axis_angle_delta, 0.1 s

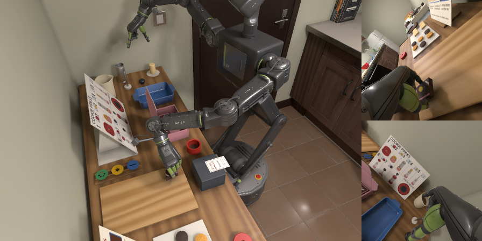R 436 -398 350, 0 0 -100, 100 0 0, 72, tips 15 -12 123, 15 106 124, 6 43 74, -10 40 66, -21 39 60. L 616 227 51, -10 5 -99, -10 -99 -4, 25, tips 15 -18 124, 15 -74 125, 6 -44 69, -10 -41 61, -21 -40 55. Base. Camera 862 814 942, -34 -64 -68, -85 52 -6

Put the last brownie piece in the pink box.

right position: 0.0 0.0 0.0; rotation: -0.22 -0.98 -0.01 0.1; gripper: 7.2; thumb: 0.0 0.0 0.0; index: 0.0 0.0 0.0; middle: 0.0 0.0 0.0; ring: 0.0 0.0 0.0; little: 0.0 0.0 0.0
left position: 0.0 0.0 2.0; gripper: 1.0; thumb: 0.0 -0.4 0.0; index: 0.0 0.4 -0.1; middle: 0.0 0.0 0.0; ring: 0.0 0.1 0.0; little: 0.1 0.0 0.0
base: 0.0 0.0 0.0
